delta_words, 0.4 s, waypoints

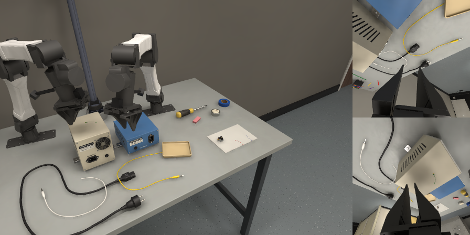R -376 476 690, 22 98 2, 6 -3 100, 15. L -167 494 677, -14 94 -32, 91 -1 -41, 34. Camera 680, 0 56 83, 100 0 0

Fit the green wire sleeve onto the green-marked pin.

R right 14 up 6 away 48 ccw 14 tipright 1 L right 54 down 13 near 2 tipaway 1 ccw 16 tipright 1
